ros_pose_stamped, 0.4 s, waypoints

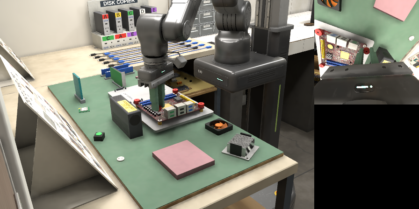R 552 235 95, 0 0 -100, 91 42 0, 19. Base. Camera 966 997 483, -43 -80 -41, -87 50 -6
pose: {position: {x: 0.5516, y: 0.2351, z: 0.0948}, orientation: {x: -0.539, y: -0.843, z: 0.001, w: 0.000}}
gripper: {position: 0.0185}
base: {forward: 0.0000, left: 0.0000, turn_left: 0.000}

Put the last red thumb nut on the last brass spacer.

pose: {position: {x: 0.5459, y: 0.2287, z: 0.0802}, orientation: {x: -0.474, y: -0.880, z: 0.001, w: 0.001}}
gripper: {position: 0.0000}
base: {forward: 0.0000, left: 0.0001, turn_left: 0.000}
